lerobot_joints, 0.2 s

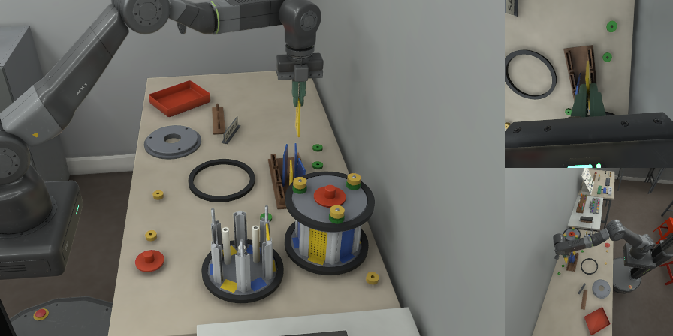R joints -23 61 32 0 86 114, 741 224 218, 0 0 -100, 100 -1 0, 3. Torso joints 445. Base. Camera 545 -994 903, 5 81 -59, 100 -7 -2
{"j1.pos": -23.3, "j2.pos": 61.3, "j3.pos": 32.3, "j4.pos": 0.1, "j5.pos": 85.9, "j6.pos": 114.1, "grip.pos": 3, "t1.pos": 444.9, "forward.pos": 0.0, "left.pos": 0.0, "turn_left.pos": 0.0}

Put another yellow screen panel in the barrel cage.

{"j1.pos": -21.5, "j2.pos": 55.0, "j3.pos": 40.3, "j4.pos": 0.2, "j5.pos": 84.7, "j6.pos": 118.6, "grip.pos": 0, "t1.pos": 444.9, "forward.pos": 0.0, "left.pos": -0.1, "turn_left.pos": 0.0}
